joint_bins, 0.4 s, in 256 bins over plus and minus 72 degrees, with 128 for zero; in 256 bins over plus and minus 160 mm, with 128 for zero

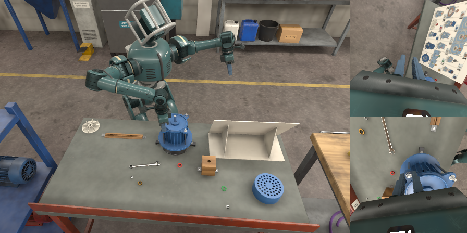R joints 127 40 -127 104 -66 73 165, 452 -199 964, 0 0 -100, -92 40 0, 19. L joints 99 65 -65 114 93 -111 -80, 416 311 1087, 26 6 -96, 76 -63 17, 19. Torso joints 336. Base. Camera 1162 -620 1839, -59 42 -69, 59 81 -1

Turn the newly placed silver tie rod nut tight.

123 131 135 128 124 133 80 44 128 128 128 128 128 128 128 44 128 128 128 128
